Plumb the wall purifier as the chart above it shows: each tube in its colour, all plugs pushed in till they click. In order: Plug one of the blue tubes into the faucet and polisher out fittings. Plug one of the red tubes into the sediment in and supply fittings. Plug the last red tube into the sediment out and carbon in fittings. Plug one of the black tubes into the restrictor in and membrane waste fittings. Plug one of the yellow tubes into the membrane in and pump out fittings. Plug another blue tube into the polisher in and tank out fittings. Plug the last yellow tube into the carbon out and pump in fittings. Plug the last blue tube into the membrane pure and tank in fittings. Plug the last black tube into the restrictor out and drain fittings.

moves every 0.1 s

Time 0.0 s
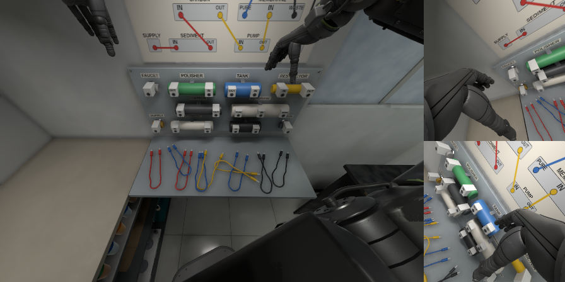C547 R550540353500600500461500592080t513490603i518589604m503590605r489590602l476588586e611519282 L448521340500600500539499408081t513510603i518411604m503410605r489410602l476412586e428488248 E477547

R499499498 L499499498
R499497498 L499497498
R499492498e500493501 L499492498e500494501
R500484498e500485501 L500485498e500486501
R500476498e500477500 L500477498e500478501
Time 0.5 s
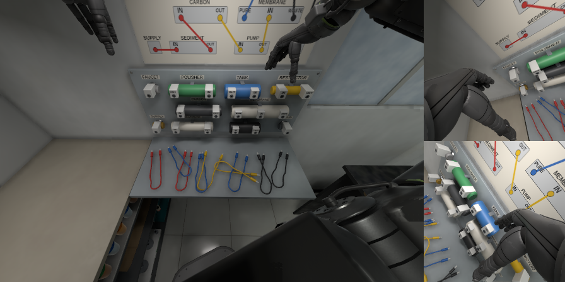C547 R550540353500600500461500592080t513490603i518589604m503590605r489590602l476588586e611520282 L448520340500600499539499408081t513510603i518411604m503410605r489410602l476412586e428489248 E477547

R500469498e499471500 L500470498e501474502
R499466498e498468500 L499467498e502473502
R499468499e498469500 L499468498e501473502
R499471499e499471501 L499470499e501473501
R499471499e499472501 L499471499e501473501
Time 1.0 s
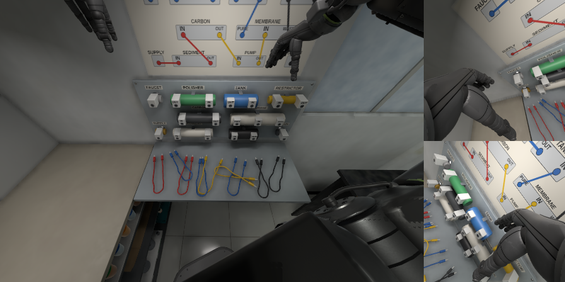C547 R550539353500600500461500592080t513490603i518589604m503590605r489590602l476588586e610519282 L448519340500600499539499408081t513510603i518411604m503410605r489410602l476412586e429489248 E477547

R500473498e500473501 L499473498e500473501
R500472498e500473500 L500472498e500473501
R500472498e500472500 L500472498e500473501
R499471498e499471501 L499471498e501473501
R499472498e499472501 L499472498e500473501
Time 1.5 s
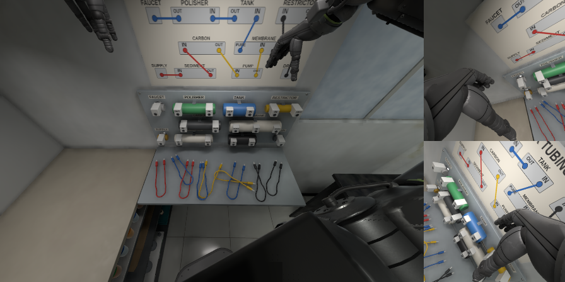C547 R550539353500600500461500592080t513490603i518589604m503590605r489590602l476588586e610519282 L448519340500600499539499408081t513510603i518411604m503410605r489410602l476412586e429489248 E477547

R499473498e500473501 L499474498e500473501
R499477498e501476501 L499478498e499473501
R499484498e502482501 L499484498e499479501
hold
hold
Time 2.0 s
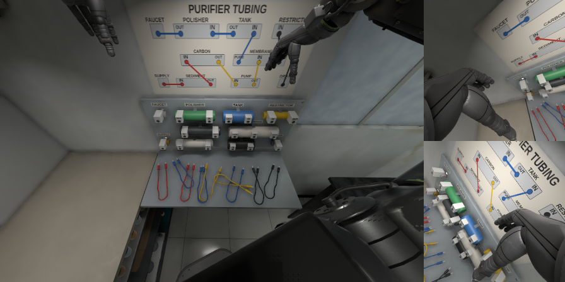C547 R549541353500600500461500592080t513490603i518589604m503590605r489590602l476588586e611519282 L448520340500600500539499408081t513510603i518411604m503410605r489410602l476412586e428488248 E477547

hold
hold
E507499
E529496
E558491
E580488
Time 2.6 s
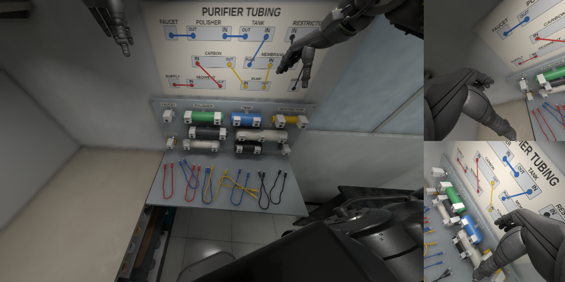C546 R561541347500600500470500595080t513490603i518589604m503590605r489590602l476588586e616519271 L459521344500600499530499405081t513510603i518411604m503410605r489410602l476412586e430488255 E482546

E582488
E561491
hold
hold
hold
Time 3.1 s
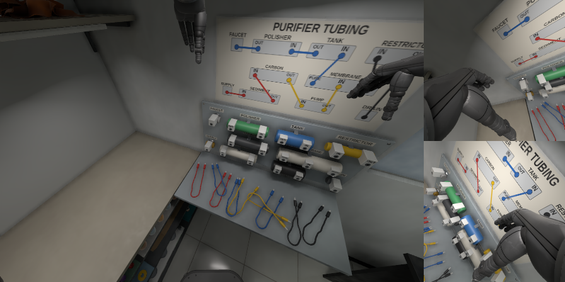C543 R593542324500600500499500600080t513490603i518589604m503590605r489590602l476588586e623520235 L494522351500600499501499400081t513510603i518411604m503410605r489410602l476412586e441489274 E499544

hold
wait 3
Lm500502500
Li498500500m500517498r500511501l500503502
Li496500500m500540486r500539494l501520506
Li496500500m501547466r501551474l505547495
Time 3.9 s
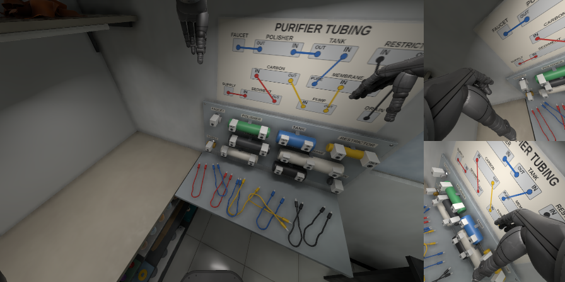C543 R594542324500600500500500600080t513490603i518589604m503590605r489590602l476588586e623520234 L495522351500600499500499400072t513510603i515411604m503441598r489437601l477426591e441489274 E500544

Li497500500m502533462r502540458l506551471
Lm502513472r502518462l504532461
Lr500504479l501508470
Lr501501492l500500489
Lm500500499r500500498l500499496
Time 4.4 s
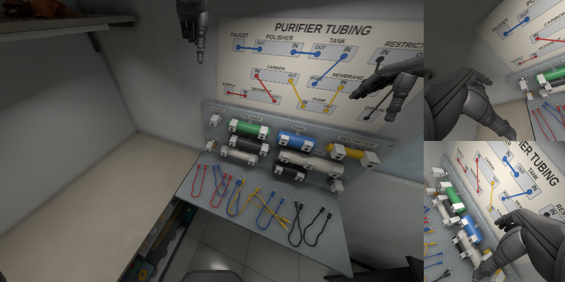C543 R594542324500600500500500600080t513490603i518589604m503590605r489590602l476588586e623520234 L495522351500600499500499400061t513511603i513411604m506463562r492467556l482468552e441489274 E500544

Rm500498500 Lr500500499
Ri498500500m500483498r500489501l500497502
Ri496500500m500460486r500467495l501480506
Ri496500500m501453466r501449473l505453495
Ri497500500m502467462r502457459l506449470
Rm502487472r502479461l504469461
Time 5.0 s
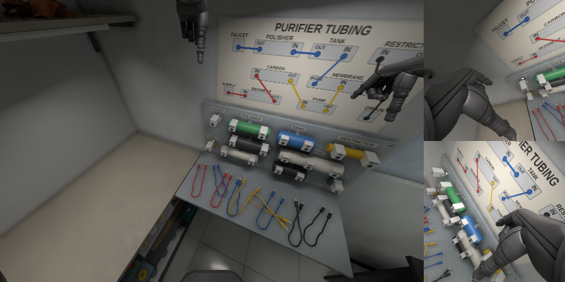C543 R594542324500600500500500600062t513490603i514589604m504539575r491538578l481540581e623520234 L495522351500600499500499400061t513511603i513411604m505463562r491466556l482467551e441489274 E500544

Rm501497488r501495481l501492471
Rl500500490
Rt500501500i500499500m500500499r500501497l500501496 L499500498t500499500i500501500
R499509495t500506501i500494501r500501497e501503496 L493511496498497497500t500494501i500506501e490504504
R500524490t500509499i500489497e505511490 L485525493496493494500t500491499i500511497e478507505
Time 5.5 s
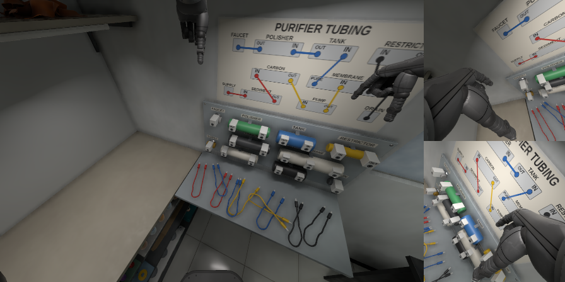C543 R594542324500600500500500600059t513490603i513588604m505536563r492534557l482533552e623520234 L495522351500600499500499400059t513510603i513412604m505463562r491466556l482467551e440489275 E500544

R499540485t500512494i500485489e507516483 L476541490493488490500t500488494i500515489
R498551481t500513488i500487487e508521479 L470552487491484488500t500487488i500513487
R498558479t500511488i500490490e507522477 L467558485490483486500t500489488i500510490e456517506
R498561478t501511492i501490496e504516475 L466561484489482486500t501489492i501510496e453523508
R498562478t501511496i501490499 L465562484489482486500t501489496i501510499e450531511
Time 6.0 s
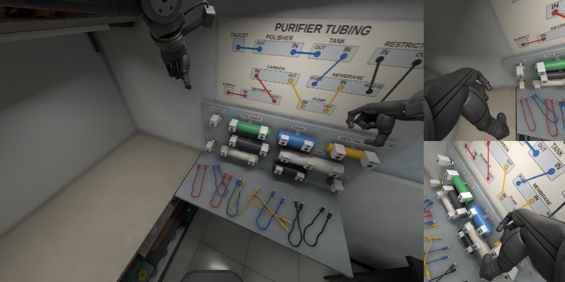C543 R594562317500600500500500600028t513511592i513565591m505537562r492534556l482533551e625528225 L484543346518598489520486403028t513490592i513435591m505463562r491466556l482467551e424494276 E500544

R498562477i501495500 L465563485488482486500t501492499i501505500e450536511
R498562477t500503500i500497500 L465563485489482485500t500497500i500503501e451539508
R499561477 L466562484489482485500i500501500e452543506
R499561477 L466562483489482486500e453547503
R500561477t500502500 L466563483489482486500t500497500i500501500e454552500
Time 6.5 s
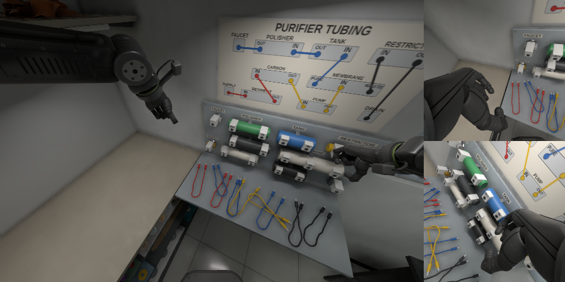C543 R594588308500600500500500600018t514517591i514559591m505537562r492534556l482533551e624527218 L472568340542589482539465415018t514483591i514441591m505463562r491466556l482467551e404510279 E500544

R499562477t500502499i501497499r500500499l501500499 L466563484489482486500t500498499i501504499r500500499l501500499e457553496
R499561477t500499500i500500501 L466563484489481486500t500500499i500501500e460554491
R499555480t500501500i500498500 L466563483489481486500t500499500i500499500e463554486
R499546483i499501500 L466563483489482486500e466555482
R499531488i500501500 L466563483489482486500e470553479
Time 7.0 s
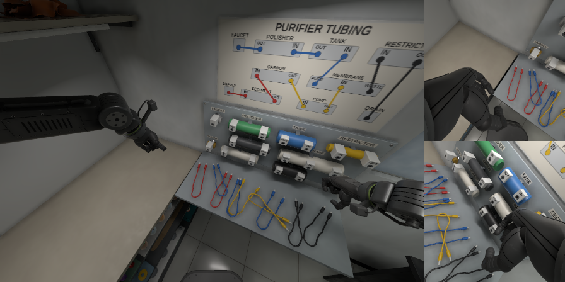C543 R594612300499600500500500600015t514519591i514557591m505537562r492534555l482533550e626532218 L459594334563576483549444434015t514480590i514442591m505463562r491467555l482467550e387533275 E500544

R499517492 L466563483489482486500r500500501e474550476
L466564483489482486500
L466564482489481486500
L466564482489481486500
L467563482489481486500
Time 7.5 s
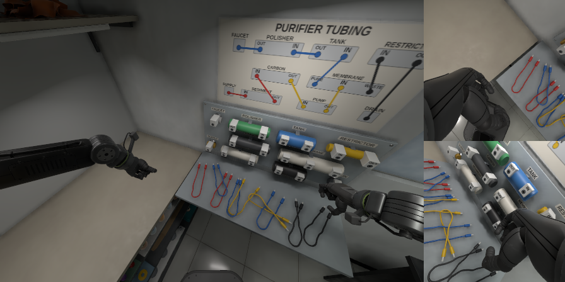C543 R594617299500600500500500600015t514520591i514558592m505537562r492534555l482533550e627534219 L447617329579560490550426455015t514480591i514442591m505463562r491467556l482467550e379550265 E500544

L467563483489482486500
L467563483489482486500
L470558484491483488500
L474549486492485490500
L482534490495490494500
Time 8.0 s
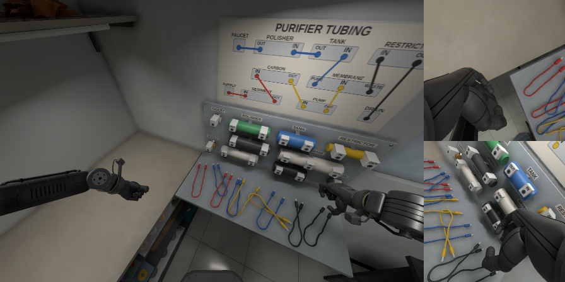C543 R594617299500600500500500600015t514520591i514558592m505537562r492534555l482533550e627534219 L435642323590543503542412479015t514480591i514442591m505463562r491467556l482467550e377560261 E500544

L490518494497494497500
L496507497
hold
L500500499500500500500
hold
hold
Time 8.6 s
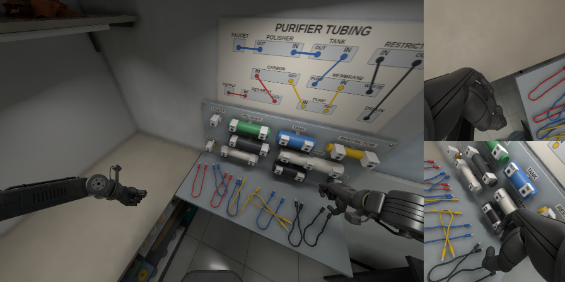C543 R594617299500600500500500600015t514520591i514558592m505537562r492534555l482533550e627534219 L431649321592539508540409485015t514480591i514442591m505463562r491467556l482467550e377562260 E500544

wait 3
L501499498
R500499498
hold
hold
L500499499
hold
hold
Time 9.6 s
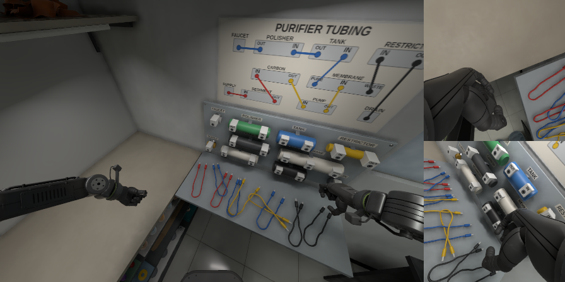C543 R594616299500600500500500600015t514520591i514558592m505537562r492534555l482533550e627534219 L431649321592539508540409485015t514480591i514442591m505463562r491467556l482467550e377562260 E500544

L500499499
R499500499500501502500
R497501498499504505500
R493503498497508511500
R489504498495513517500e502508501
R484505498494519524500
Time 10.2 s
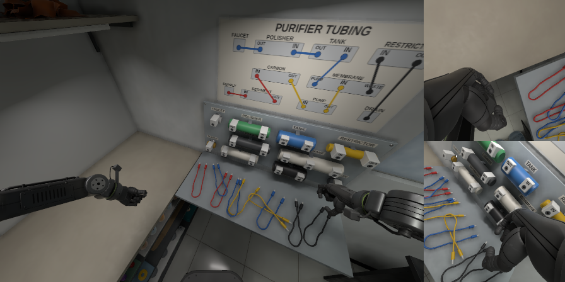C543 R591617298486599497510505599015t514520591i514558592m505537562r492534555l482533550e627535219 L431648321592539508540409485015t514480591i514442591m505463562r491467556l482467550e377562260 E500544

R481504499492524530500
R478503501490530536500
R475501504487535541500
R474498508484540546500
R474495512481545550500
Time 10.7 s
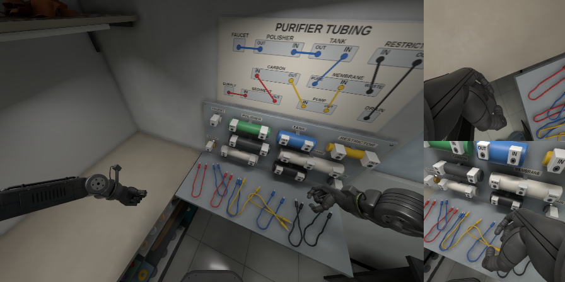C543 R580617300435576501543536583015t514520591i514558592m505537562r492534555l482533550e628539221 L431648321592539508540409485015t514480591i514442591m505463562r491467556l482467550e377562260 E500544

R476492517478550555500
R481489522475554558500e504516509
R488488528472558562500e504518509
R496489533468562564500e504518510
R504493536464564567500
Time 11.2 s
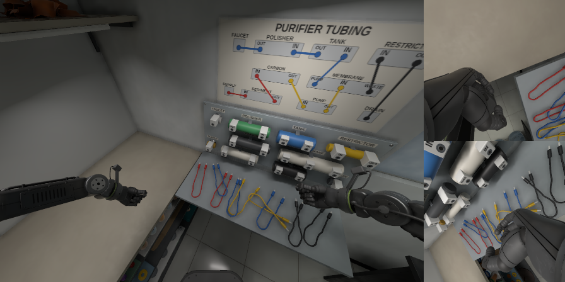C543 R573612311412520543535589529015t514520591i514558592m505537562r492534555l482533550e630546225 L431648321592539508540409485015t514480591i514442591m505463562r491467556l482467550e377562260 E500544

R513498538460566569500
R520505537457568571500
R526514533454570572500
R529523528452570573500
R529531521451571574500
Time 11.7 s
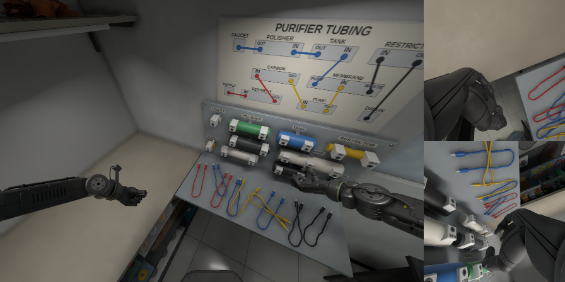C543 R583614328481507598438577482015t514520591i514558592m505537562r492534555l482533550e631552232 L431649321592539508540409485015t514480591i514442591m505463562r491467556l482467550e377562260 E500544

R527537514451572573500
R522542506451572572500
R515545499451572571500
R508544494451571568500
R500541490452571565500
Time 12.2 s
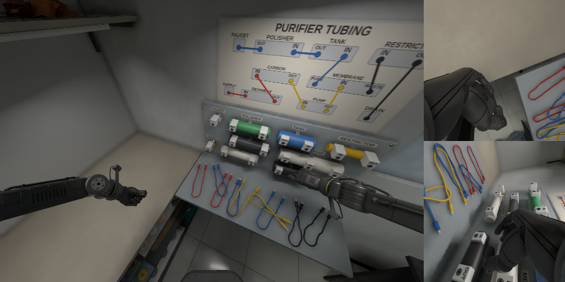C543 R593635329523585548419489558015t514520591i514558592m505537562r492534555l482533550e631558240 L431649321592539508540409485015t514480591i514442591m505463562r491467556l482467550e377562260 E500544

R494537487453570562500
R488532486454569557500e497510521
R484526486455566553500e496508521
R482520488456563548500e496505521
R481515489457560543500e496505519
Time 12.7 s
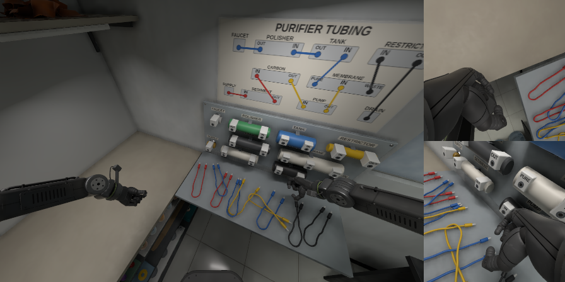C543 R586648322462592490508514599015t514520591i514558592m505537562r492534555l482533550e629562247 L431649321592539508540409485015t514480591i514442591m505463562r491467556l482467550e377562260 E500544

R480511491459556538500e496504517
R480507493461552534500e496503516
R481504495464547530500e496502515
R483502496466542526500
R485500498470536522500
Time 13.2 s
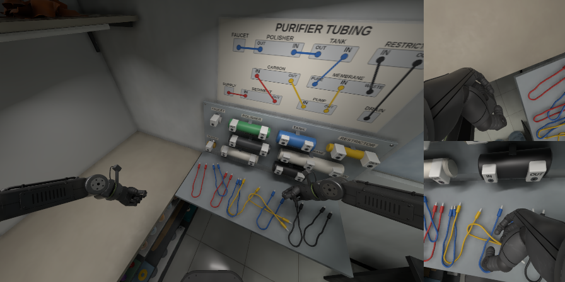C543 R577650320418557493545571554015t514520591i514558592m505537562r492534555l482533550e628564254 L431648320592539508540409485015t514480591i514442591m505463562r491467556l482467550e377562260 E500544

R487499498474531519500
R489498499478525515500
R491498499483519512500
R494498499487514508500e498499507
R496499499492509505500
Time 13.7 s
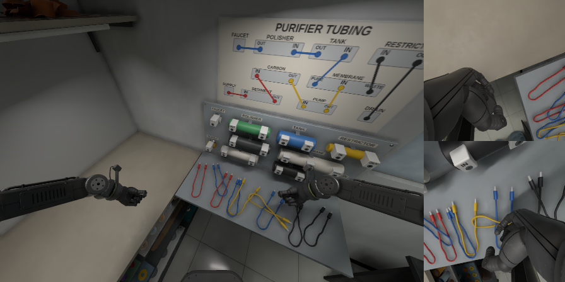C543 R573649320409540507541590517015t514520591i514558592m505537562r492534555l482533550e627565256 L431648320592539508540409485015t514480591i514442591m505463562r491467556l482467550e377562260 E500544

hold
hold
hold
R499499497
R495499488
R490499476
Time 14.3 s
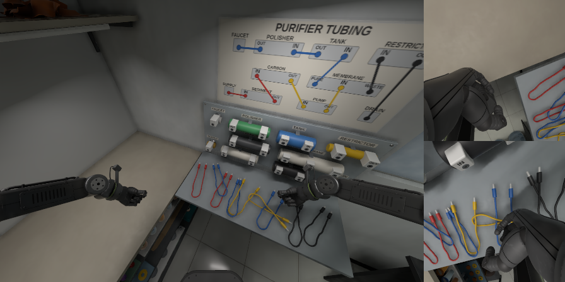C543 R572649320408539508540590514015t514520591i514558592m505537562r492534555l482533550e627564257 L431648320592539508540409485015t514480591i514442591m505463562r491467556l482467550e377562260 E500544

R484499464
R482499457
R482499459
R485499466500500501500
R490499478
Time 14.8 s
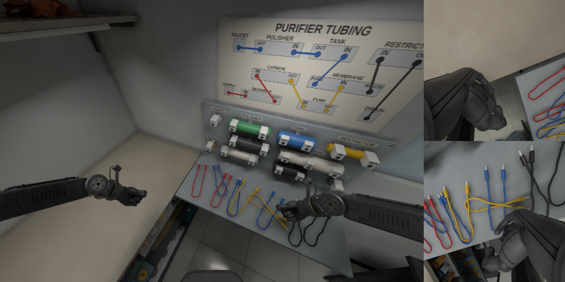C543 R566649305409539509540590514015t514520591i514558592m505537562r492534555l482533550e629563249 L431648321592539508540409485015t514480591i514442591m505463562r491467556l482467550e377562260 E500544

R495500488
hold
hold
R500499499
hold
